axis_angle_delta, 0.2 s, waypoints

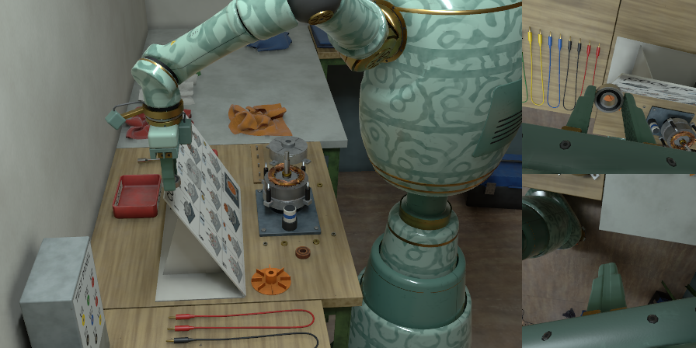R 428 -173 282, 0 1 -100, 96 -27 0, 0. L 145 636 321, 0 0 -100, 78 -63 1, 34. Base. Camera -706 1157 946, 64 -56 -53, -66 -75 -1

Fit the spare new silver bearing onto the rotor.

right position: -0.1 -0.1 0.0; rotation: 0.98 0.04 -0.20 0.7
left position: -0.1 -0.1 0.1; rotation: 0.28 0.93 0.25 0.2; gripper: 2.4
base: -1.7 -3.6 12.1
